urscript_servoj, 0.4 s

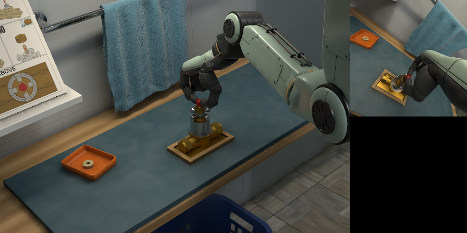R joints 37 -11 110 12 -64 -19, 446 -204 138, 0 0 -100, 94 -33 0, 2, tips 22 40 128, 25 69 131, 8 54 76, -13 51 68. Torso joints 786. Camera -98 792 814, 45 -72 -53, -87 -50 -6
servoj([0.6436, -0.1870, 1.9210, 0.2062, -1.1199, -0.3403])
rq_move(250)
set_thumb([0.022, 0.040, 0.128])
set_index([0.025, 0.069, 0.131])
set_middle([0.008, 0.054, 0.076])
set_ring([-0.013, 0.051, 0.068])
set_torso([0.786])

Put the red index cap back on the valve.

servoj([0.6429, -0.1878, 1.9012, 0.2077, -1.1003, -0.3442])
rq_move(255)
set_thumb([0.026, 0.061, 0.118])
set_index([0.029, 0.048, 0.118])
set_middle([0.008, 0.053, 0.077])
